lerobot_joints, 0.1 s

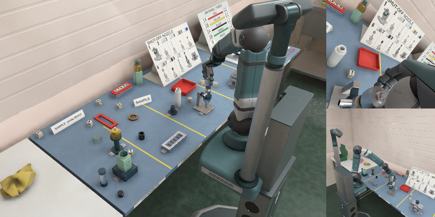R joints 42 0 128 19 -10, 389 -285 204, -12 -3 -99, 82 -56 -8, 34, tips 15 21 124, 24 70 125, 6 71 125. Torso joints 609. Base. Camera -285 953 1058, 50 -63 -60, -78 -62 0
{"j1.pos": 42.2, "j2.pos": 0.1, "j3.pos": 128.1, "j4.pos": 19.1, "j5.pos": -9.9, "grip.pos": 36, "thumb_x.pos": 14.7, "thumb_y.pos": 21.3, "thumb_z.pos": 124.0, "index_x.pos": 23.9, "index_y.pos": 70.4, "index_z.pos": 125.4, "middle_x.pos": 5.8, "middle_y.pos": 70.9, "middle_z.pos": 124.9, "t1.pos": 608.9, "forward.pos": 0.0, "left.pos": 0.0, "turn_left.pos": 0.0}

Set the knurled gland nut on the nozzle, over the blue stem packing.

{"j1.pos": 42.2, "j2.pos": 2.3, "j3.pos": 130.0, "j4.pos": 15.0, "j5.pos": -9.9, "grip.pos": 21, "thumb_x.pos": 17.1, "thumb_y.pos": 41.1, "thumb_z.pos": 119.3, "index_x.pos": 23.1, "index_y.pos": 59.9, "index_z.pos": 123.4, "middle_x.pos": 5.6, "middle_y.pos": 61.4, "middle_z.pos": 122.0, "t1.pos": 609.0, "forward.pos": 0.0, "left.pos": 0.0, "turn_left.pos": 0.0}
